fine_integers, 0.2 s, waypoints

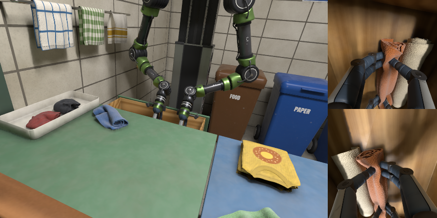R 257 -93 693, 17 0 -98, -98 0 -17, 10, tips 0 -24 144, 12 2 146, -12 4 146. L 258 68 692, 17 0 -98, 98 -1 17, 10, tips 0 22 145, 12 -4 147, -12 -5 147. Base. Camera 1179 264 1273, -86 -29 -43, -36 93 8
25669,-9287,69262,-21276,21296,-1803,996,0,-2369,14448,1151,237,14650,-1152,438,14609,25813,6755,69195,21366,21227,1842,972,0,2239,14466,1151,-398,14703,-1152,-490,14731,0,0,0

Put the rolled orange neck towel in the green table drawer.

25970,-9316,69152,-21269,21299,-1833,31,0,-1398,14185,1151,-627,14206,-1152,-337,14255,26066,6833,69087,21348,21248,1874,56,0,1121,14136,1151,607,14220,-1152,484,14287,6,1,0
